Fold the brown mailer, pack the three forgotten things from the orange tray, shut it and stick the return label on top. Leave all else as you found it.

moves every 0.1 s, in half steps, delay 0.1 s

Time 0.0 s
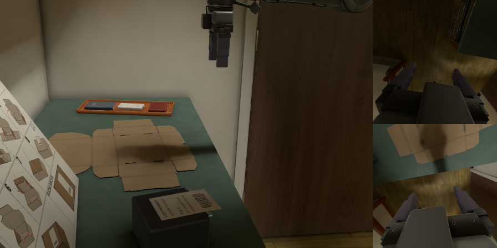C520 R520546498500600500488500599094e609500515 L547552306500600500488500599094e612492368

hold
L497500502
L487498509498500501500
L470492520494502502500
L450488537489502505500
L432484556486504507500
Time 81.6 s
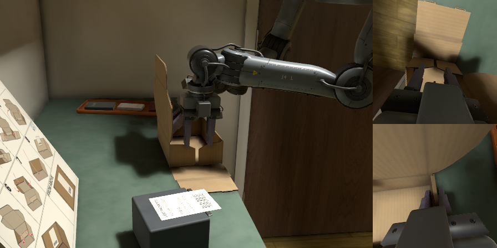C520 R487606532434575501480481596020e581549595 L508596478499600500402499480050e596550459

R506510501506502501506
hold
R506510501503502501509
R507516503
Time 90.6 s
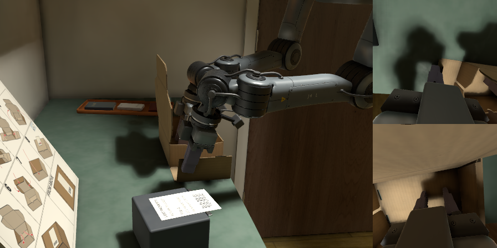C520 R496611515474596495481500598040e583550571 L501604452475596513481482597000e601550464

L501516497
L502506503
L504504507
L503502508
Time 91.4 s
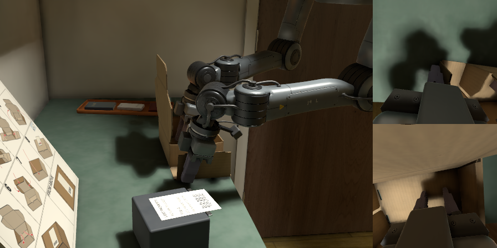C520 R496611515474596495481500598040e583550571 L501610454475596512481483597000e602551461

L501472519501498512519
L502460521503496522500
L501456526506494530536
L501460533506494534500
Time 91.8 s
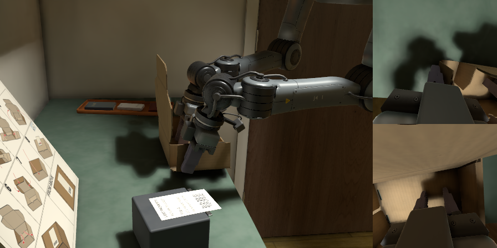C520 R496611515474596495481500598040e583550571 L500603456466593511481481596000e608552462

L499470542508494533540
L497482553512494528538
L498484543511494524525
L501476516510494518500
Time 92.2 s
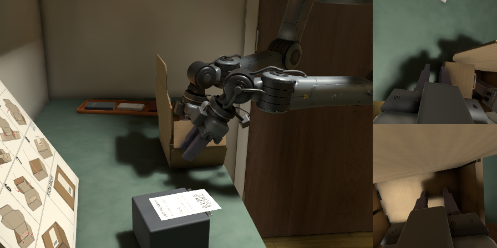C520 R496611515474596495481500598040e583550571 L499596464444582514482472594033e620552463

L502474511509496513500
L500482529510496515500
L498494540510496515500
L498506540510498508500
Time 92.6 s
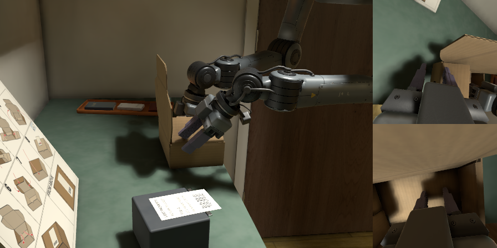C520 R496611515474596495481500598040e583550571 L498591469433573517482463591043e625552467

L497510538507500503503
L498514536503500501500
L499514527
L502510513
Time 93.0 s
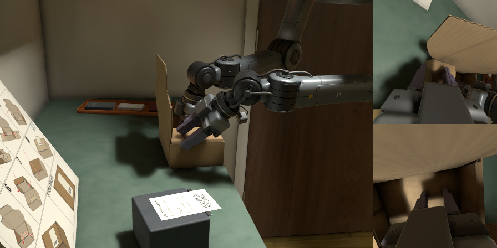C520 R496611515474596495481500598040e583550571 L497592477430569519483458589044e626551470

hold
hold
hold
hold
L504516502486500497497
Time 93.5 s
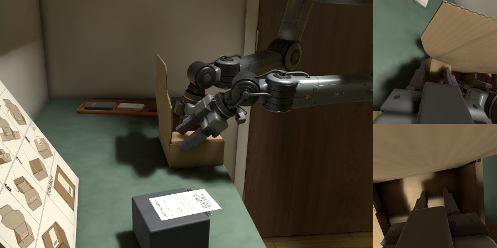C520 R496611515474596495481500598040e583550571 L497593479430569520483457589046e626551470

L502528503472500495500
L503532501466500492496
L505530497466500492500
L507526496467498494500
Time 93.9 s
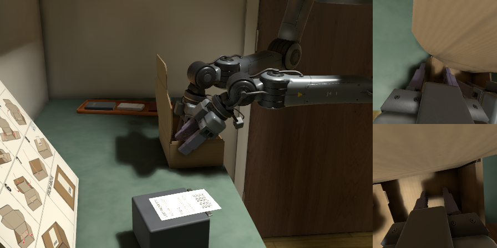C520 R496611515474596495481500598040e583550571 L496598479433574506482476595043e624552465

L505524494467498494496
L507518493466500492500
L506510491466500492496
L507506488466498492500
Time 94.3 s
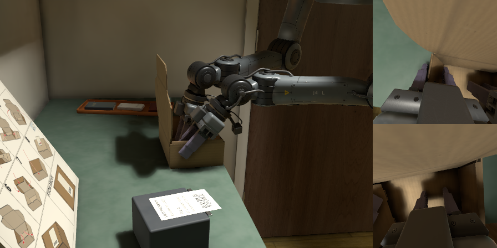C520 R496611515474596495481500598040e583550571 L497602479437576486481502598035e616553460

L506504484468498493496
L506508484481498496500e471496493
L506512484492498498496
L506516484
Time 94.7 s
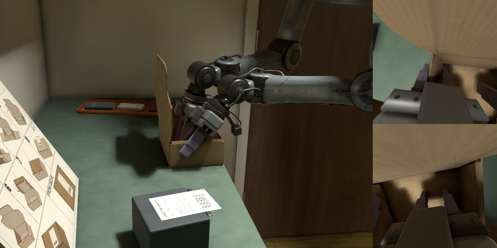C520 R496611515474596495481500598040e583550571 L497603477439575473481519596032e608552458

L508518487499498498496
L508518490
L509520492499500498496
hold
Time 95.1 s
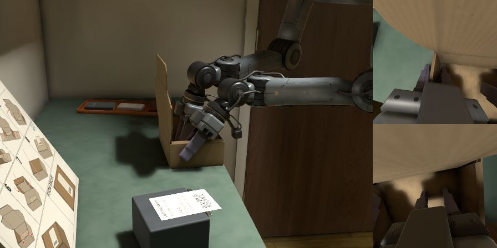C520 R496611515474596495481500598040e583550571 L497605476439575473481520596026e608552458

L508514494499498498496
hold
R504502499500500500500 L504502499500500500496
hold
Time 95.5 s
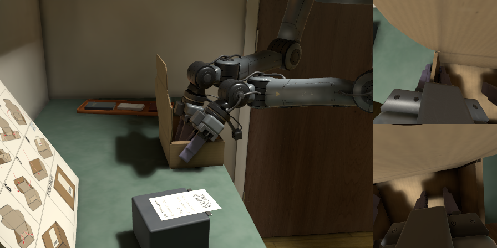C520 R496611515474596495481500598040e583550571 L498605476439575473481519596022e609552457

hold
L500500500497500499496
hold
L500502500497498499506
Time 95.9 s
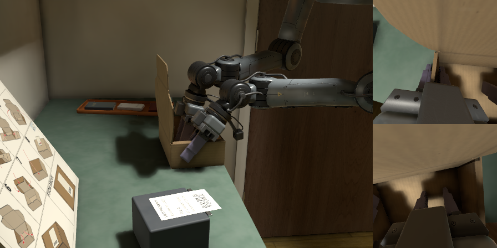C520 R497611515474596495481500598040e583550571 L498605475439575474482519597021e609552457

hold
L500504500496498498506
L502508499493498497500
L502510499492498496500
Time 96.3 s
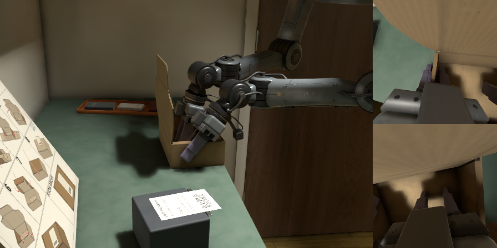C520 R497611515474596495481500598040e583550571 L498605475439575474481519596020e609552457

hold
hold
hold
hold
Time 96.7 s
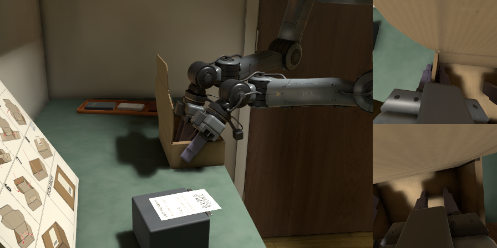C520 R497611515474596495481500598040e583550571 L498605475439575472481520596020e609552457

hold
L504518499498498497509
L504524499
L507530500
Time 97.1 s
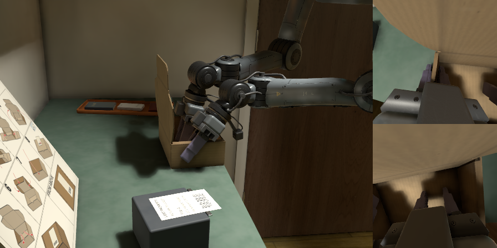C520 R497611515474596495481500598040e583550571 L498605475439575473481519596020e609552458

L509536499
L512536499495500496509
L512540499494500499500
R503502501 L512536499496500501509
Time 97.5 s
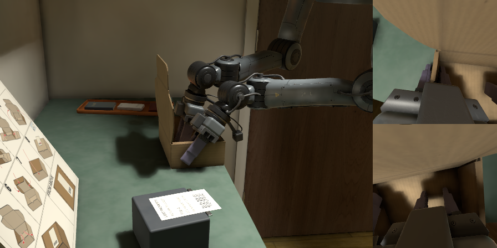C520 R497611515474596495481500598040e583550571 L499607475441576472480520596023e608552458

L512534499497502502500
L510530500
hold
hold
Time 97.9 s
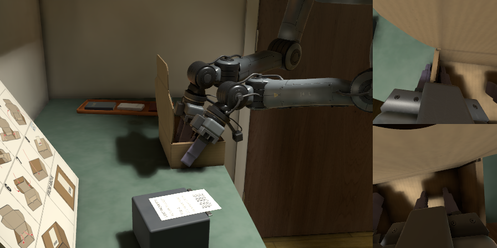C520 R497611514474596495481500598040e583550571 L499608475443577472481521596023e608552459

hold
hold
hold
hold
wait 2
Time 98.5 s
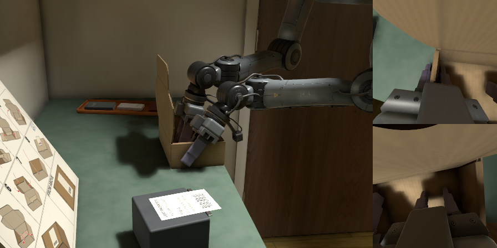C520 R497611514474596495481500598040e583550571 L499608475443577472481521596023e608552459

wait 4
L504512499496502505490
L500498500496502505511
L498496501
hold
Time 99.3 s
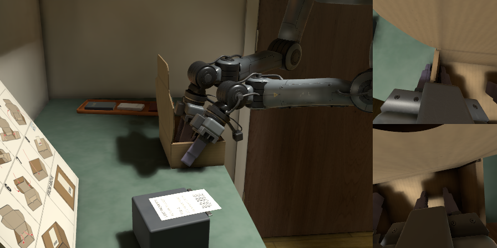C520 R497611515474596495481500598040e583550571 L499608475443577472481521596024e607552459

hold
hold
hold
R500496500 L502498499498500504500
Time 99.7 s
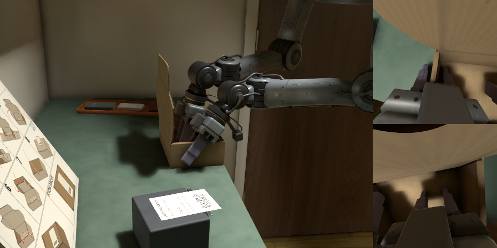C520 R497611515474596495481500598040e583550571 L498607475441576472481521596034e608552458

R500468500 L501480502506498501500
R499434503499500498505 L501458504515498497503
R498410511 L502436506524498493500
R500402522502500499514 L508424504528498488513
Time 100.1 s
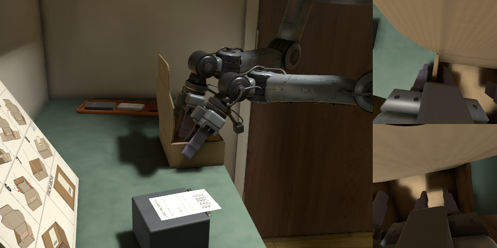C520 R497601515474597494481501598040e583550572 L499600476443579477481514597034e609552458

R506408537501500502500 L517416503521498488500e484496472
R506420559499500506528 L525416498512500492511e468492442
R506446580498500511500 L539432476505504497500e490492429
R508470596498500518514 L554454451503508498510e535496438
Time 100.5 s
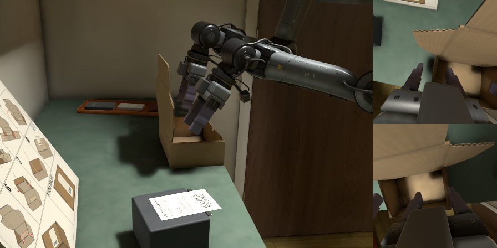C520 R498581525471595494481501598068e582550581 L503582475448585489481501598058e606551451

R510482604497500521500 L562474434502512499500e585504483
R506484602496500522510 L557482427500514500508e614508543
R504484594496500519500 L549486430500512500500e607502587
R503486580497500517500 L542490437498510501500
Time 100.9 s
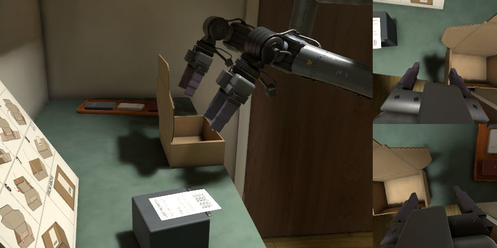C520 R499577547457590491481501598091e598552591 L516576461448585495490500600076e622552448

R501492548500502510500 L525496462498506501500
L508500487
R494500502501500502500
R497500499
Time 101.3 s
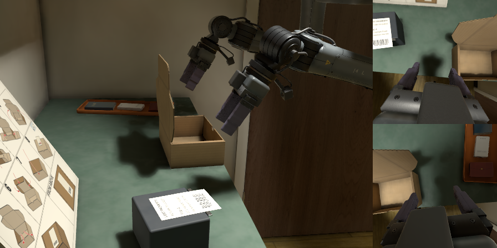C520 R500575556451587490481500598091e609552587 L521575455447585497494501600076e634551465

hold
hold
hold
L498500501
